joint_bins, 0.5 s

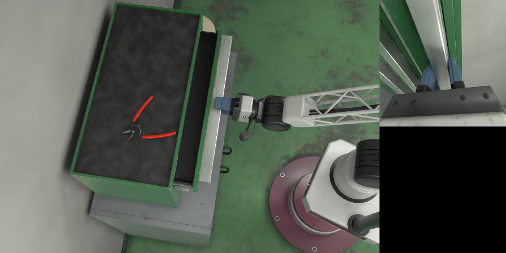R joints -14 -17 13 137 -5 -43 94, 603 161 1206, 95 31 1, -1 0 100, 24. Camera 423 628 2420, 18 -28 -94, -89 -46 -3

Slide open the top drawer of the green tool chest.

132 95 124 155 121 137 134 0
